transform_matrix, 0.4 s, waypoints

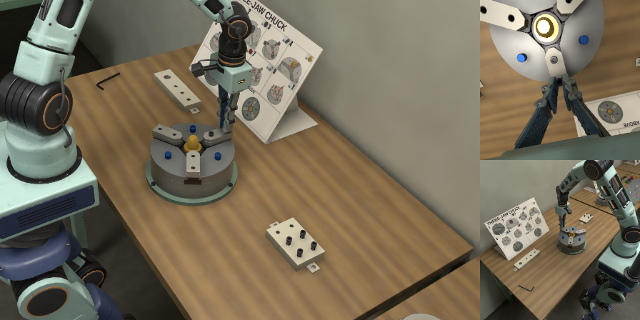R 485 0 134, 0 1 -100, 1 100 1, 11. Base. Camera -211 -955 1049, 47 59 -66, 82 -56 8
matrix: -1.000 0.010 -0.004 0.485 0.010 1.000 0.005 0.000 0.004 0.005 -1.000 0.134; gripper: 0.011
base: 0.000 0.000 0.000

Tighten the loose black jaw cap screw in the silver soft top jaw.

matrix: -0.991 0.137 -0.003 0.483 0.137 0.991 0.001 -0.002 0.003 0.001 -1.000 0.134; gripper: 0.026
base: 0.001 -0.001 0.000
